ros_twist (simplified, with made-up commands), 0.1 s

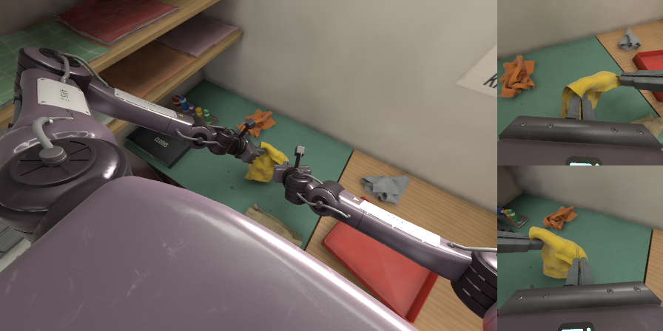R 491 138 212, 63 40 -67, 53 -85 0, 3. L 490 249 212, 62 -33 -71, -47 -88 0, 3. Base. Head 35 59. Camera 111 42 834, 42 29 -86, 57 -82 0

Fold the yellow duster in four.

right_twist: {linear: {x: 0.082, y: 0.001, z: -0.068}, angular: {x: -0.03, y: 0.08, z: -0.02}}
right_gripper: {position: 0.003}
left_twist: {linear: {x: 0.082, y: -0.004, z: -0.067}, angular: {x: 0.10, y: 0.20, z: -0.03}}
left_gripper: {position: 0.004}
cmd_vel: {linear: {x: 0.000, y: 0.000}, angular: {z: 0.00}}
head: {pan: 0.00, tilt: 0.00}
